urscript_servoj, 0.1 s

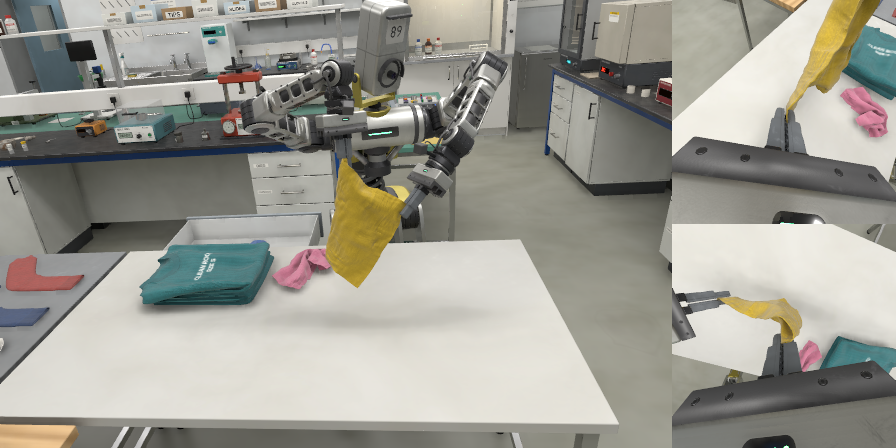R joints 120 31 -88 79 104 -105 31, 496 -161 1208, 19 -1 -98, 32 -95 7, 2. L joints 131 11 -144 85 14 29 100, 542 -32 1089, 24 -70 -67, -97 -23 -11, 2. Torso joints 417. Base. Camera 1591 -285 1571, -90 7 -42, 12 99 -8
servoj([2.0860, 0.5424, -1.5374, 1.3755, 1.8089, -1.8254, 0.5377]) # right
rq_move(250) # right
servoj([2.2889, 0.1998, -2.5113, 1.4857, 0.2500, 0.5046, 1.7461]) # left
rq_move(251) # left
set_torso([0.417])
set_base([0.000, 0.000, 0.0000])

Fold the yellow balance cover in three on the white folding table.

servoj([2.0695, 0.5360, -1.5299, 1.4013, 1.8196, -1.8366, 0.4200]) # right
rq_move(242) # right
servoj([2.3674, 0.1877, -2.5543, 1.5149, 0.1428, 0.5723, 1.8422]) # left
rq_move(255) # left
set_base([0.000, 0.000, 0.0001])
